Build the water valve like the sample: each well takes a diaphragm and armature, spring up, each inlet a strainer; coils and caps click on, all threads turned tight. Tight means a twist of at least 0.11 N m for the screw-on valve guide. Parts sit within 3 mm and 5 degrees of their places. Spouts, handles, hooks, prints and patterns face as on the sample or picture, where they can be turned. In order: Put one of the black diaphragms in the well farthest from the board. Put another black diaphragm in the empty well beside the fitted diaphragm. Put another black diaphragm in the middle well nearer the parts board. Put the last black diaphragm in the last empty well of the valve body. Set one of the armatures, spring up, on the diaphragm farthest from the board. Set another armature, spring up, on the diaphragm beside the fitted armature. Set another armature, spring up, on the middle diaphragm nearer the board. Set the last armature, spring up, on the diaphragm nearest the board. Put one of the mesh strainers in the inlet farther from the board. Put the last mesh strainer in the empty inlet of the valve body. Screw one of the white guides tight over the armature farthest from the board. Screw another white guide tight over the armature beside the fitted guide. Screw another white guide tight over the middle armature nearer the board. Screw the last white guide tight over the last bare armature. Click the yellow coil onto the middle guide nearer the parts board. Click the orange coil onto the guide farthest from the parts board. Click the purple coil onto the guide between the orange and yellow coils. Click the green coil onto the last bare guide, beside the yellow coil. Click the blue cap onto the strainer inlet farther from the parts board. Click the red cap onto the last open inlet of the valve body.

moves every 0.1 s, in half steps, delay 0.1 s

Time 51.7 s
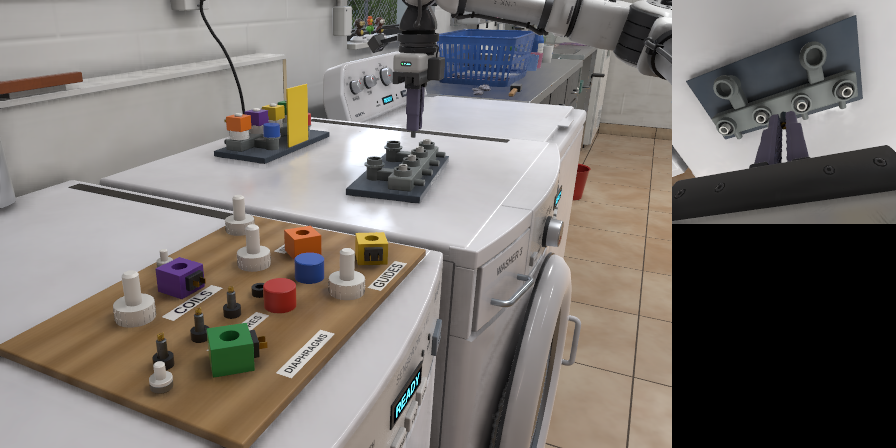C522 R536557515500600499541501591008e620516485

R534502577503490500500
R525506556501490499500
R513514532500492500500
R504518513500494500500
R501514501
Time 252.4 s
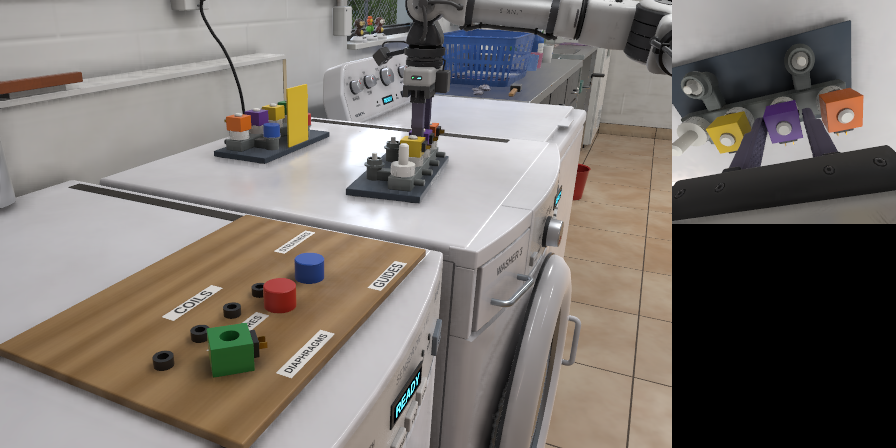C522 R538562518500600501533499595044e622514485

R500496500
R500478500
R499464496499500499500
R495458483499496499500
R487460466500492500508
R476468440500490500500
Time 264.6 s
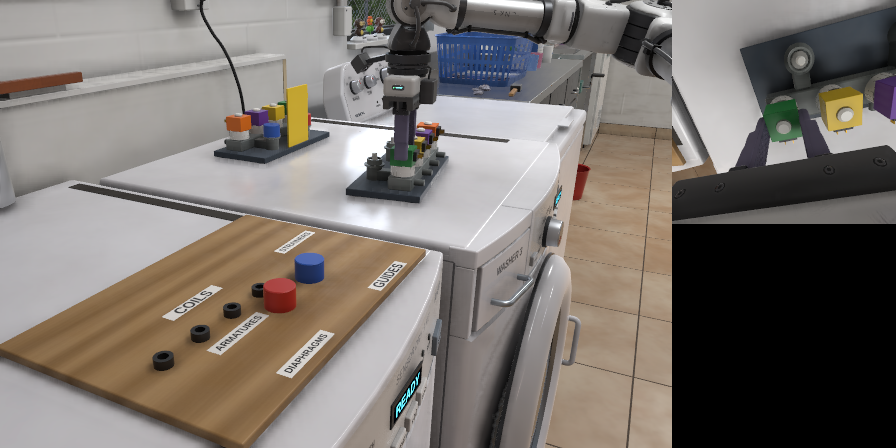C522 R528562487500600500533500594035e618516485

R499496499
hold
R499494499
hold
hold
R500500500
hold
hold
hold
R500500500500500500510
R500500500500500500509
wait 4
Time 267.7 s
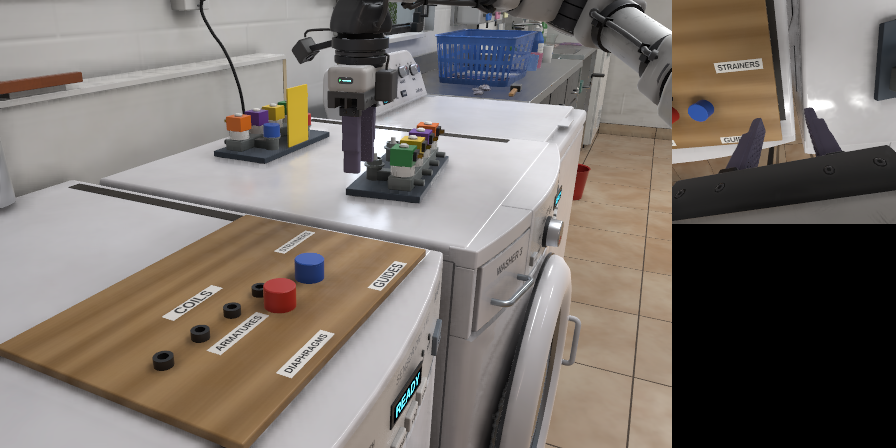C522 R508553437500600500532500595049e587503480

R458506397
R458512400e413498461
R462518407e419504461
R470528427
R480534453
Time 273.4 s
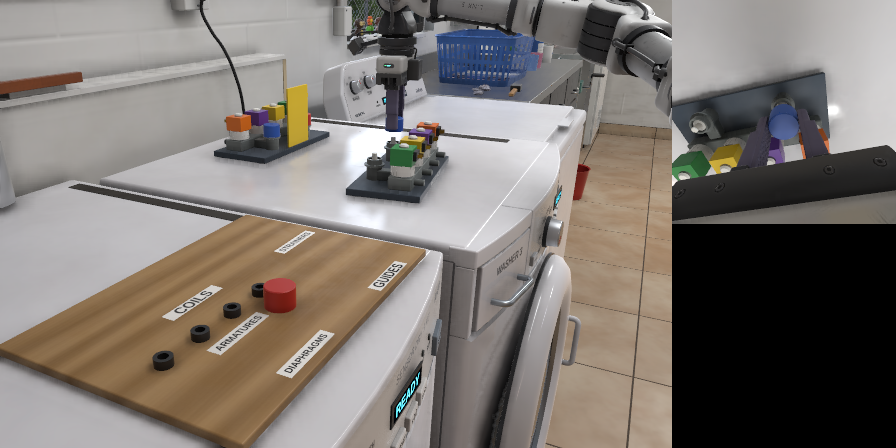C522 R528560530500600500532500595033e605515486

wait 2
R497504500
R497508500
R499510499
R499512499
R500512500
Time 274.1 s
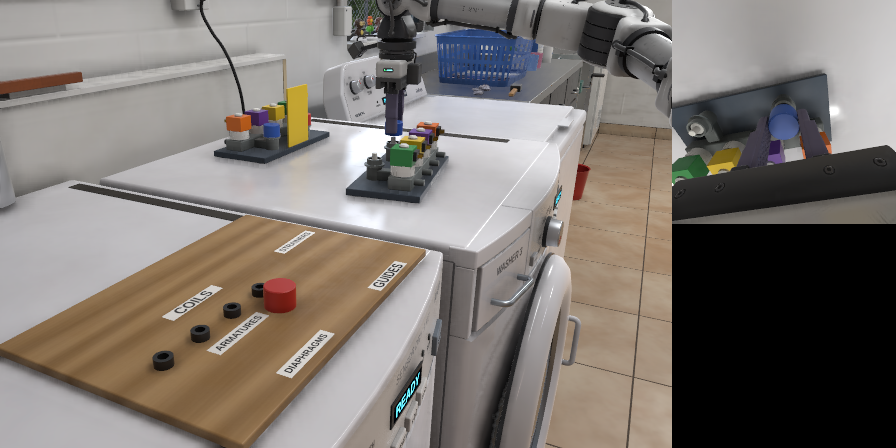C522 R527561530500600500532500595033e606516486

R500512500
R500512500
R500512500
R500512500
R500512500
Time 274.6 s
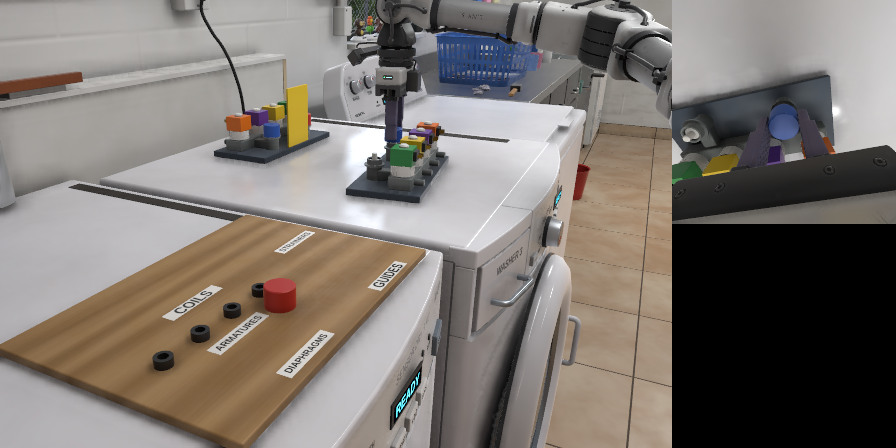C522 R527564530500600500532500595033e606517486

R500510500
hold
hold
hold
R500502500
R500506500
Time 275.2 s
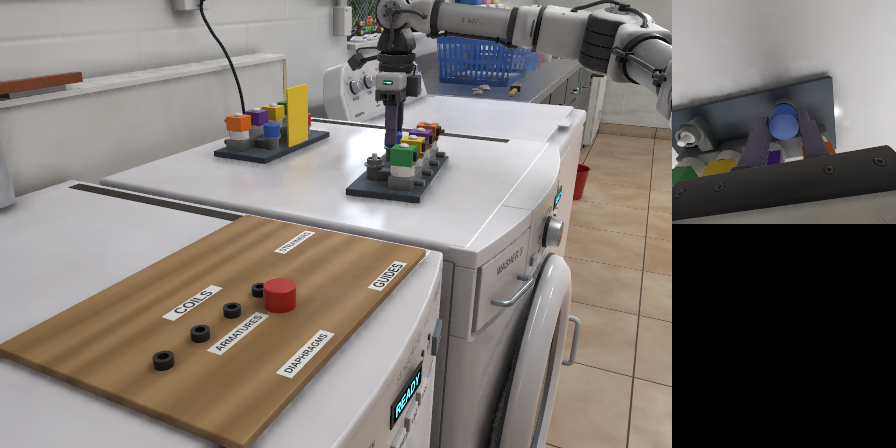C522 R527566530500600500532500595033e606518487

R500510500
R500514500
R500518500
R500524500
R500528500
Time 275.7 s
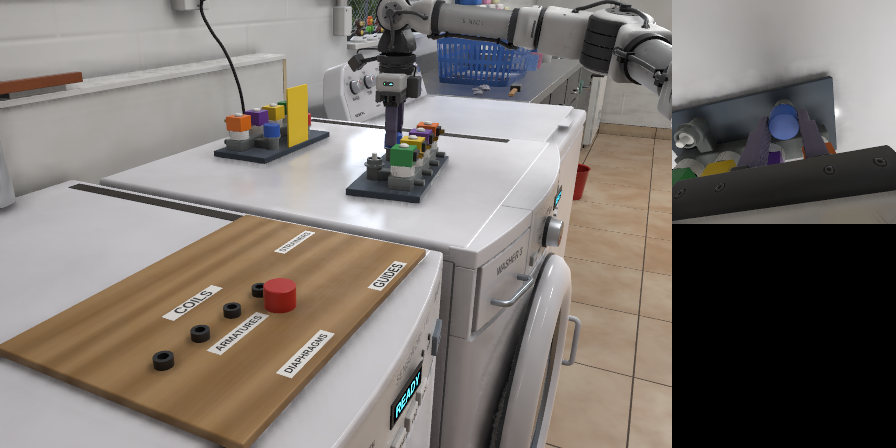C522 R527567530500600501532499595033e606518487

R499532499
R499536499
R499542499
R497504503499500499500
R499502501
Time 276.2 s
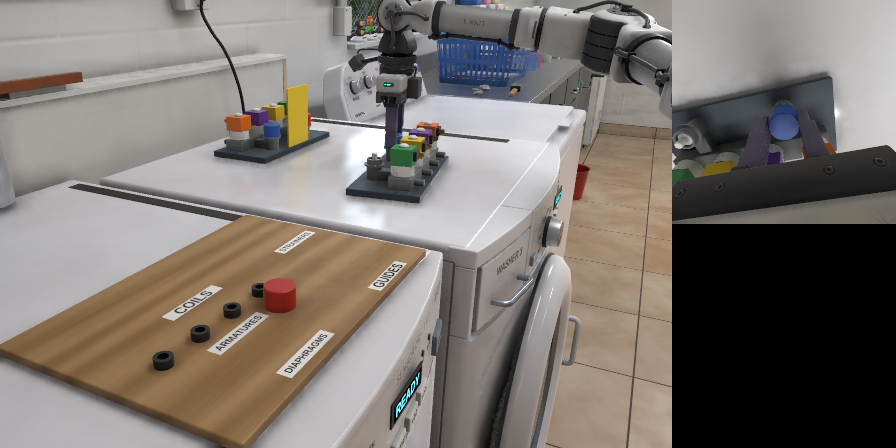C522 R527567530499600501532499595033e607519487

hold
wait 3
R499498499
hold
hold
R500496500
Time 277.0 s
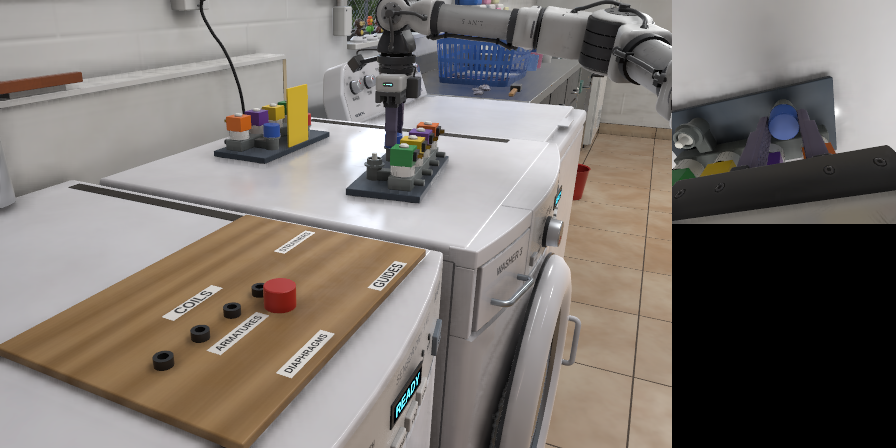C522 R527567530500600500532500595033e607518487

hold
hold
R500500500
hold
hold
hold
R500500500500500500510
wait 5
R500494500
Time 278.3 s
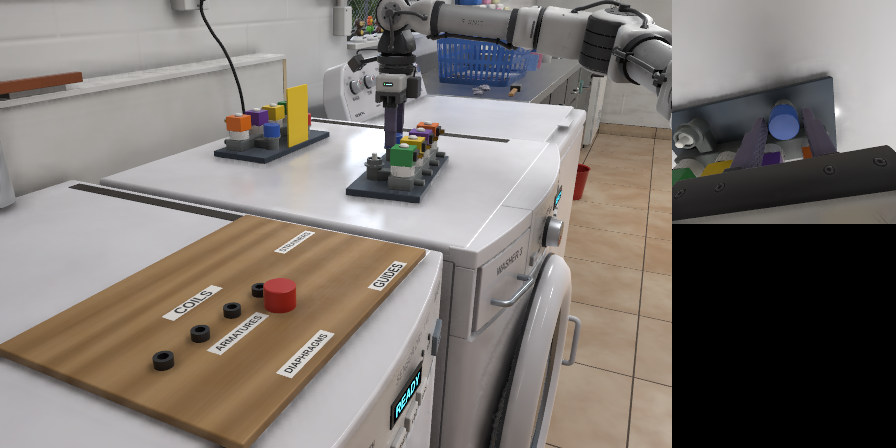C522 R527567530500600500532500595043e607518487

R500478500
R497462494
R493448481
R488446461500500500506
R484452436
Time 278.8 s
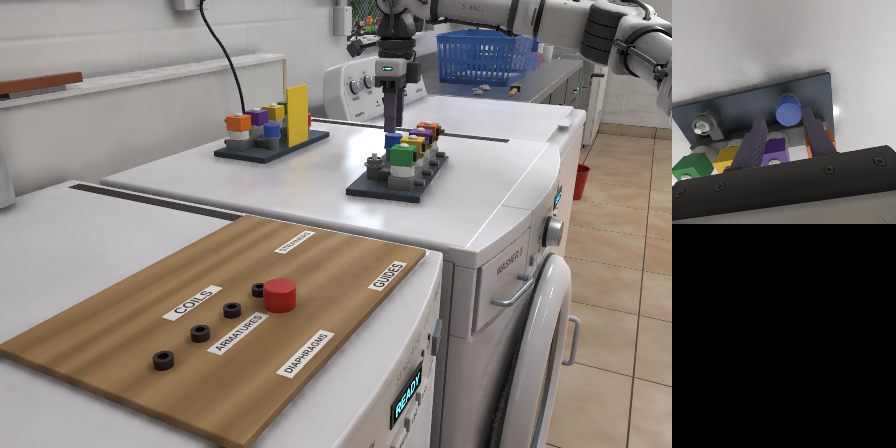C522 R526559527500600500532500595043e606515486

R477464414
R472478400
R469486394
R469494392
R469496392497500500500
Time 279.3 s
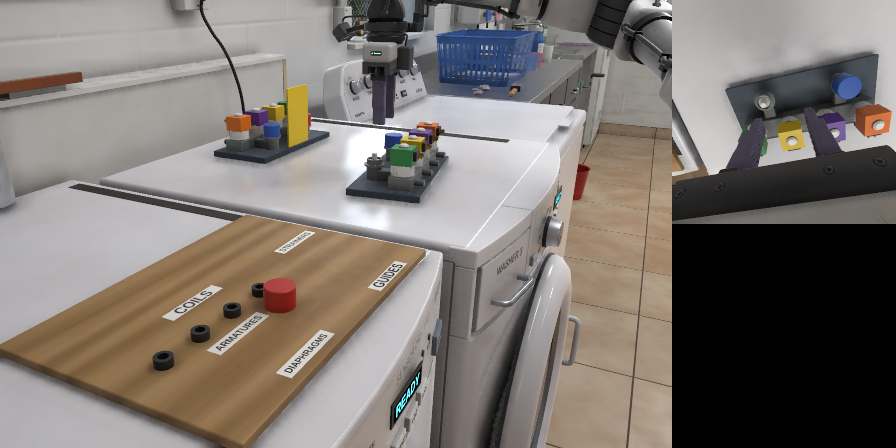C522 R521552506500600501532499595049e607509485

R468498390
R468500390
R471502390
R469500392
R469498392
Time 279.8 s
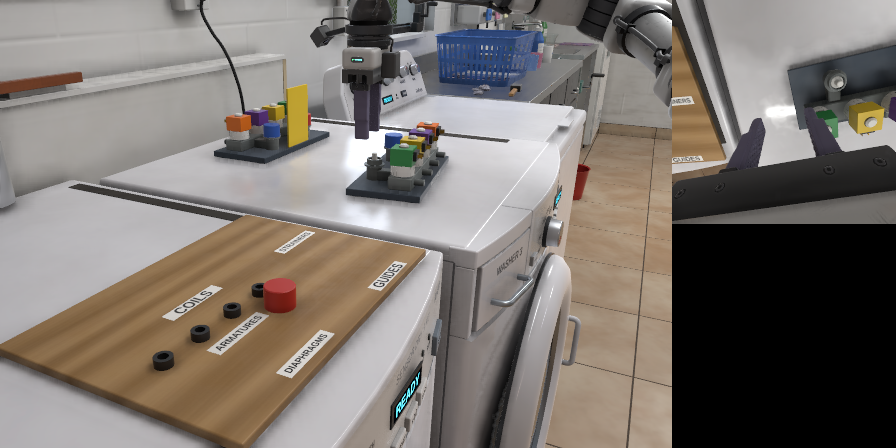C522 R512551475500600500532500595049e602506483

R469500392
R469500392
R469500392
R469500392
R469500392
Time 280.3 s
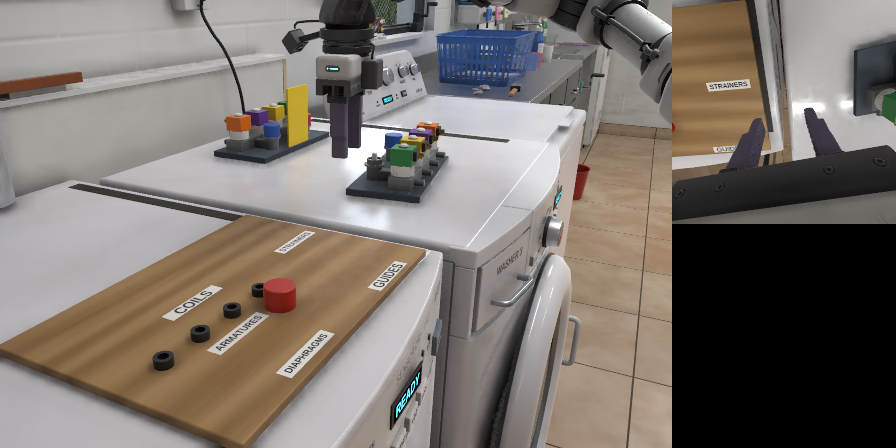C522 R504551447500600500532500595049e590502480

R469500392
R469500392500500500500e423504474
R469500392e414524473
R469502392e416518466
R469504392e421502457
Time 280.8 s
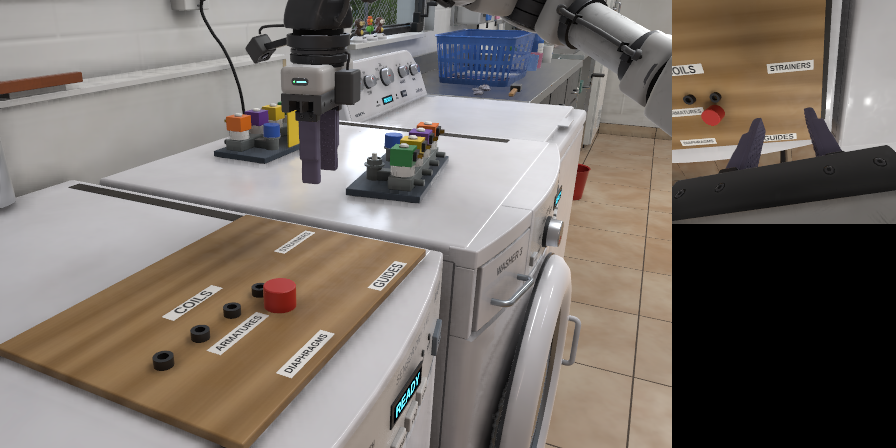C522 R496551419500600500532500595049e571501474

R471508393
R469514394
R473524404
R478536424
R486542450
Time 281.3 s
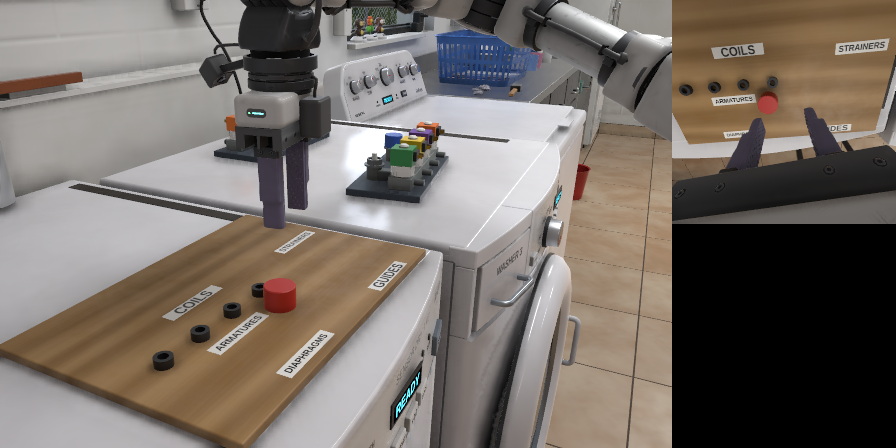C522 R489555392501600500532500595049e551501461

R494540476
R499530493
R500516500
hold
hold
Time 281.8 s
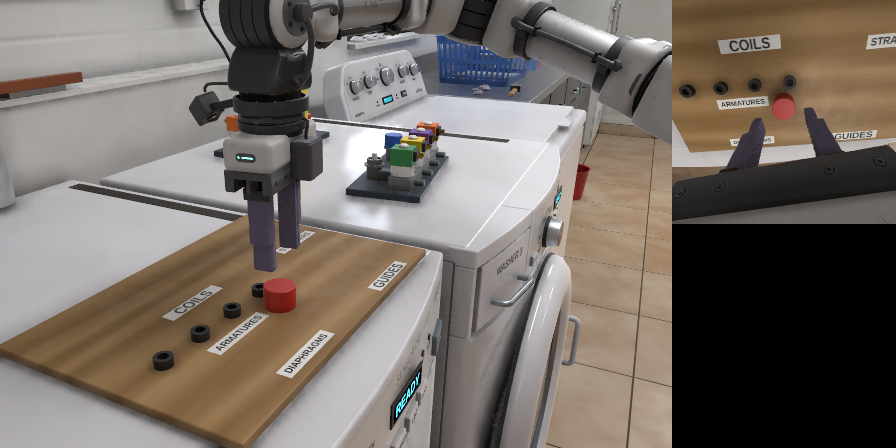C522 R488563387500600500532500595049e546504457

R500514500
R500528500
R501542499
R501548499
R500542500
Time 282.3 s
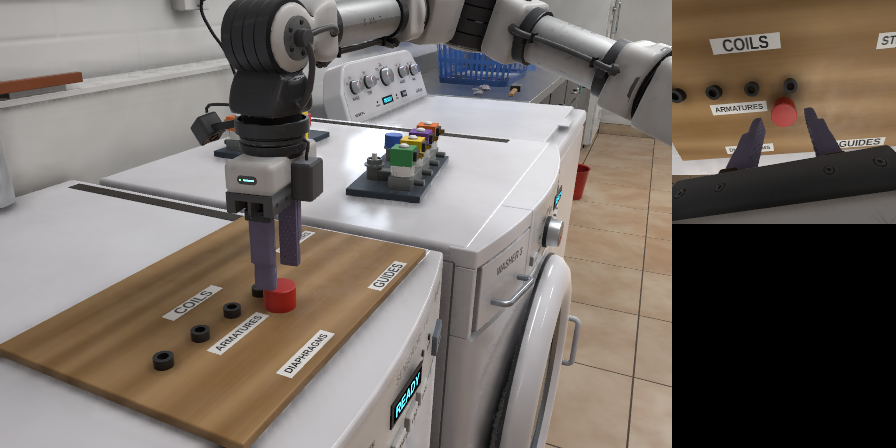C522 R488569387500600500532500595049e545507458

R500530500500500500472
R500516500
R500506500
hold
hold
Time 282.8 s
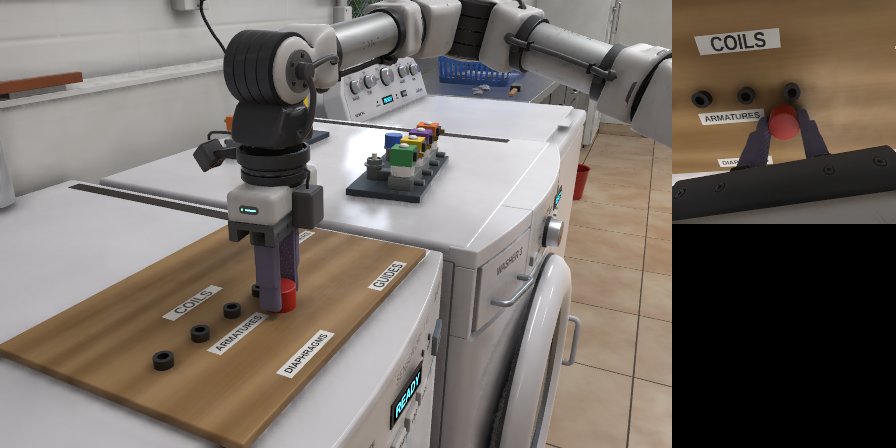C522 R488575387500600500532500595033e544510458

hold
hold
R501484501
R501466504
R504448516
R508440531
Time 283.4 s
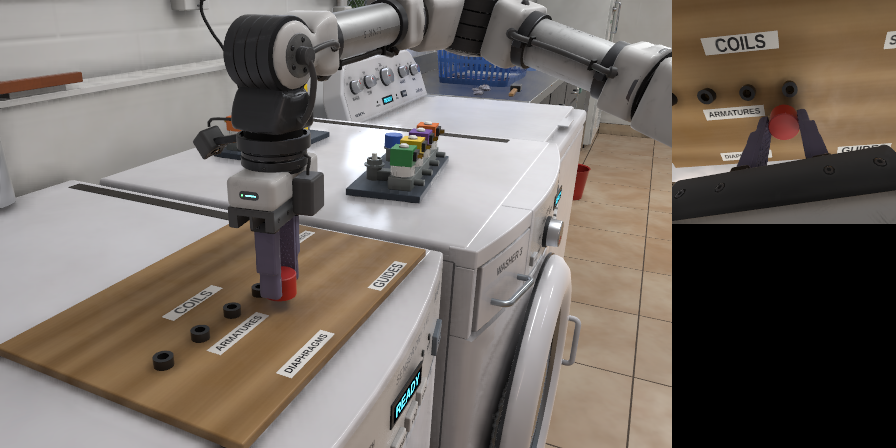C522 R488570388500600500532500595033e545508458

R514440556
R519450576
R524464593e566496550
R527476604e572504553
R531488611e576510552
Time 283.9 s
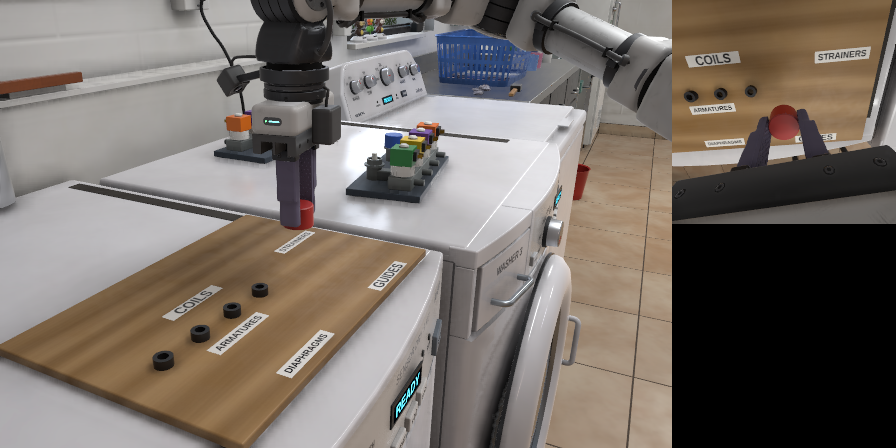C522 R493557406500600500532500595033e557503466

R531494614
R529498613
R529500613
R529502613
R529500613
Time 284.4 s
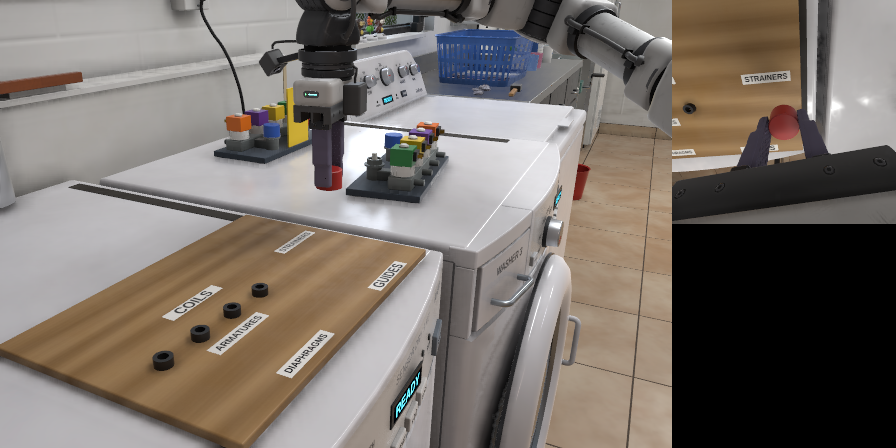C522 R500556435500600500532500595033e577506478

R529500613
R529500613
R529500613
R531500611
R531502611
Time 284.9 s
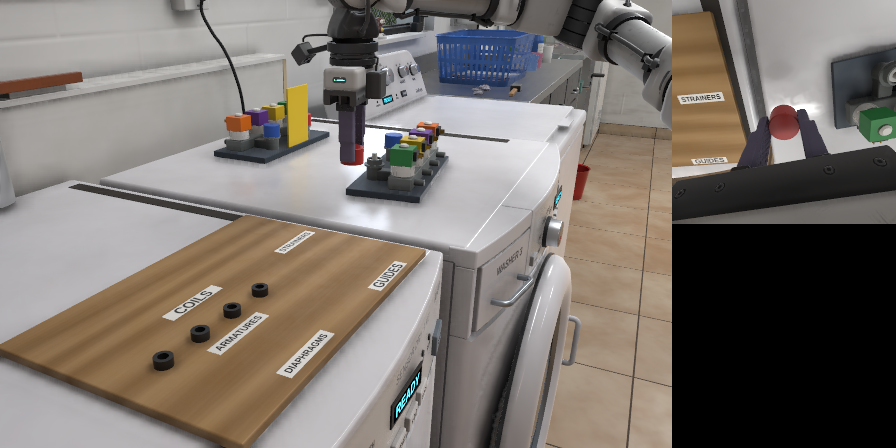C522 R508556465500600500532500595033e594509484

R529502613
R528502611
R527502604
R524504587
R518506566e510514505
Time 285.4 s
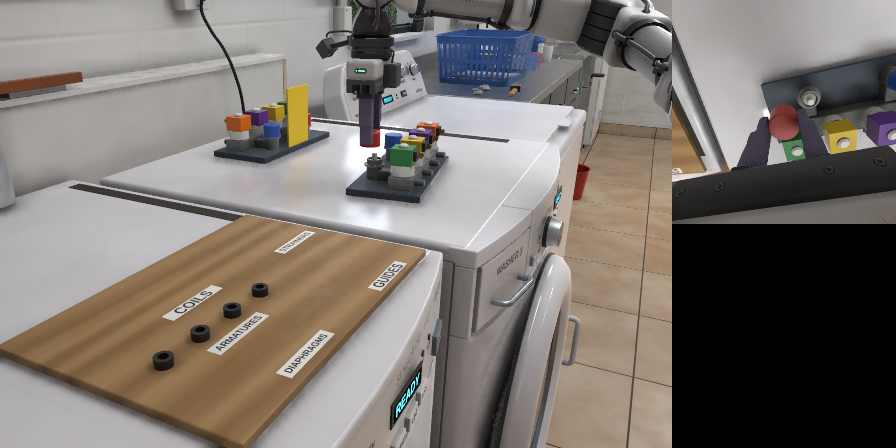C522 R515557493500600500532500595033e604512485

R509514538
R502520514
R500514503
hold
hold
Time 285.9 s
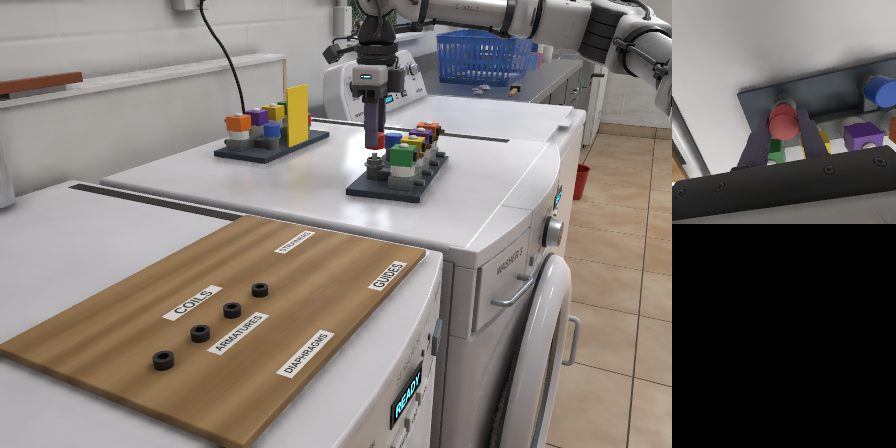C522 R517560500500600500532500595033e605515486

hold
R501506499
R501510499
R501512499
R500512500
R500512500
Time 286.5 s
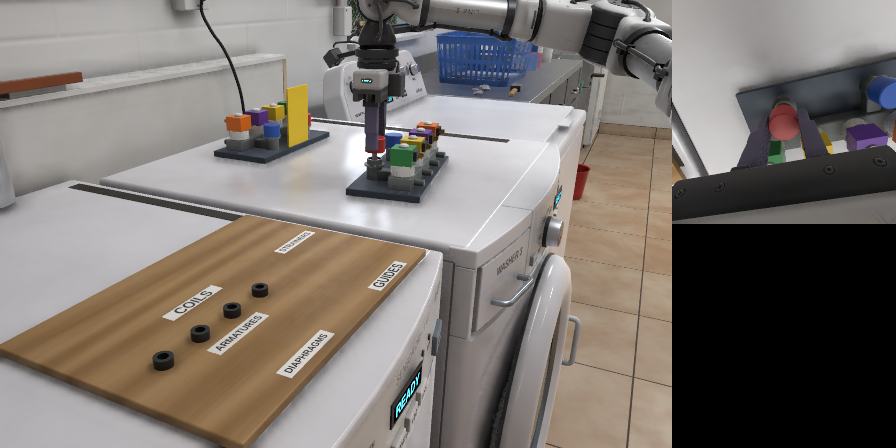C522 R517562499500600500532500595033e606515486

R500512500
R500512500
R500512500
R500512500
R500512500
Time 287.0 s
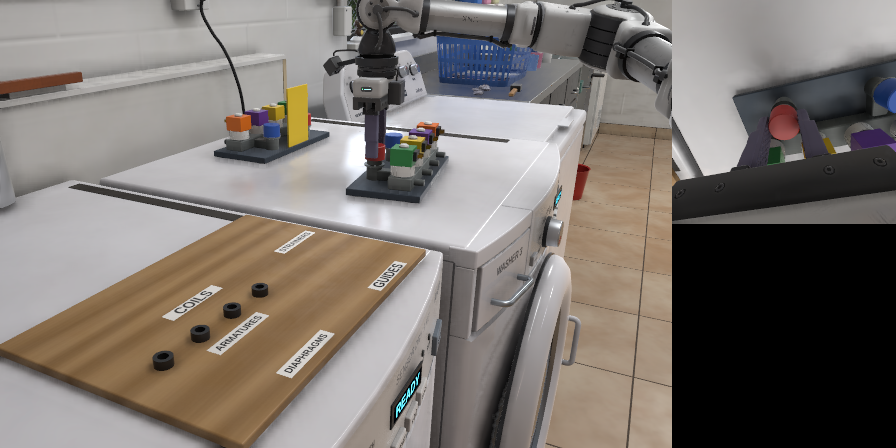C522 R517565499500600500532500595033e606517486

R500510500
hold
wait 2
R501502499
R501508499
R500512500
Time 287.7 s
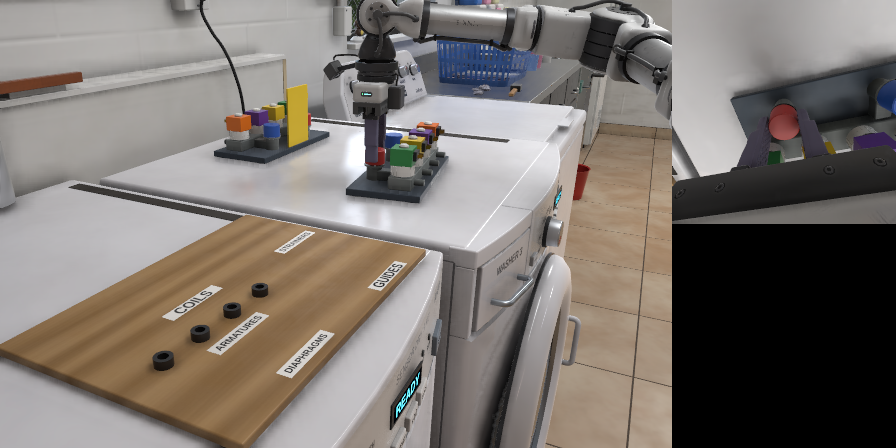C522 R517567499500600500532500595033e606518487

R500516500
R500520500
R501526499
R501530499
R501534499
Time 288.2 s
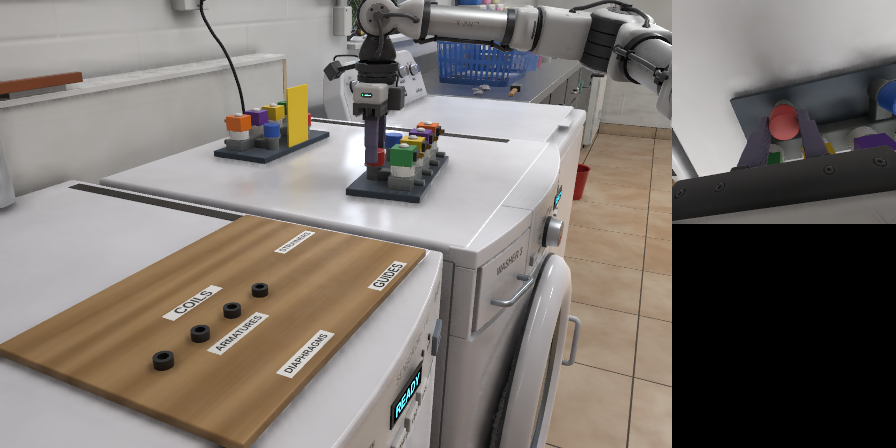C522 R517567500500600501532499595033e606518487

R501538499
R499502501499500499500
R500500500
hold
hold
